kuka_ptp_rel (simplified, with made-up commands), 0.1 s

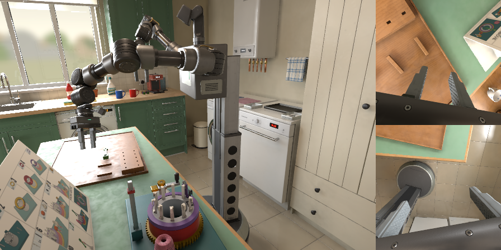R joints -37 146 60 137 -60 32 160, 371 -228 347, 0 0 -100, 50 -87 0, 110. L joints 99 12 -128 60 -79 11 96, 641 311 144, 0 37 -93, 64 71 28, 40. Torso joints 843. Base. Camera 436 1213 482, -23 -92 -31, -97 25 -4

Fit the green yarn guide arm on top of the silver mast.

R: PTP_REL {A1 0.12, A2 -0.04, A3 0.02, A4 -0.02, A5 -0.03, A6 0.14, A7 -0.04}
L: PTP_REL {A1 -1.12, A2 -0.78, A3 1.55, A4 -0.76, A5 0.40, A6 1.83, A7 6.44}
